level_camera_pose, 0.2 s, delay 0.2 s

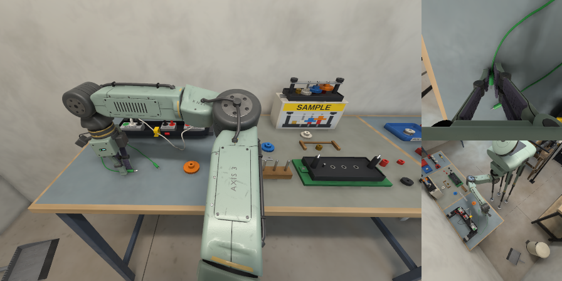R -288 423 392, 6 100 1, -9 0 100, 9. Base. Head 0 38. Camera 441, 0 61 79, 100 0 0
R428606348506600501491500600009 B500500500 E500500

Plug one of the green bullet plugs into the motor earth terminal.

R428598348503600504479497598000
